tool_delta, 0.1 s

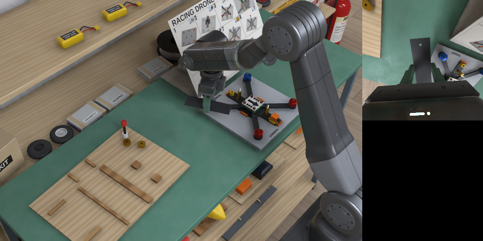R 95 1033 1054, 0 100 1, 29 -1 96, 43. Base. Camera 2004, 1 73 69, 100 -1 0

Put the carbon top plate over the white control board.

R459539501500500517490 B500500500
